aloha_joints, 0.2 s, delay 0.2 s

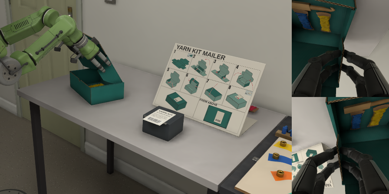R joints -18 -12 25 105 136 94 87, 556 -109 170, 67 -5 -74, 14 99 5, 0, tips 19 -9 146, 18 4 144, -18 8 145, -18 -4 146. L joints -16 -21 41 94 142 88 86, 561 114 170, 67 3 -74, -10 99 -6, 0, tips 19 9 146, 18 -4 144, -18 -8 145, -18 4 146. Torso joints 781. Base. Camera -132 -1353 642, 55 74 -40, 82 -58 5
[-0.281, -0.360, 0.716, 1.640, 2.470, 1.541, 1.506, 0.00, 0.019, 0.009, 0.146, 0.018, -0.004, 0.144, -0.018, -0.008, 0.145, -0.018, 0.004, 0.146, -0.319, -0.210, 0.436, 1.828, 2.382, 1.637, 1.520, 0.00, 0.019, -0.009, 0.146, 0.018, 0.004, 0.144, -0.018, 0.008, 0.145, -0.018, -0.004, 0.146, 0.781, 0.000, 0.000, 0.000]

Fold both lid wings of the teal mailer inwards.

[-0.341, -0.502, 0.453, 1.760, 2.470, 0.849, 1.915, 0.00, 0.018, -0.014, 0.133, 0.018, 0.025, 0.126, -0.018, 0.018, 0.129, -0.018, -0.028, 0.124, -0.397, -0.368, 0.209, 1.906, 2.363, 0.946, 1.981, 0.00, 0.019, 0.014, 0.133, 0.018, -0.024, 0.125, -0.018, -0.018, 0.129, -0.018, 0.028, 0.124, 0.781, 0.000, 0.000, 0.000]
